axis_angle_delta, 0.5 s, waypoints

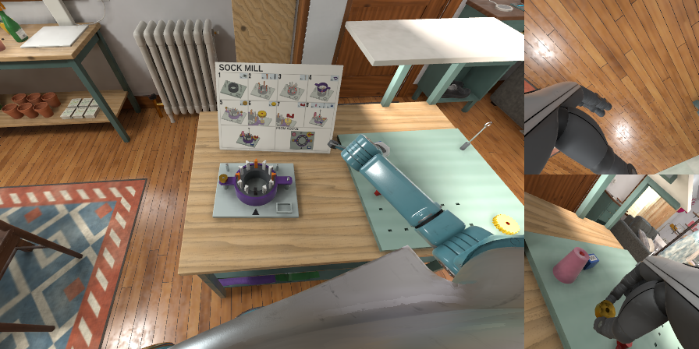R 409 -503 860, 5 -21 -98, 22 -95 21, 11, tips 15 29 124, 16 65 125, 6 45 63. L -258 382 640, -95 20 -25, -27 -9 96, 96, tips 15 12 123, 21 -106 124, 4 -106 125. Base. Head -21 54. Camera 114 -24 1426, 55 -21 -81, -36 -93 0

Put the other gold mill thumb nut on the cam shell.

right position: 0.0 -0.1 0.0; rotation: 0.72 0.48 -0.51 0.5; gripper: 0.0; thumb: 0.1 1.1 -0.3; index: 0.1 -1.1 -0.3; middle: 0.0 0.0 0.0
left position: 0.0 -0.1 0.0; rotation: 0.80 0.60 -0.04 0.6
base: 0.9 3.0 -1.3
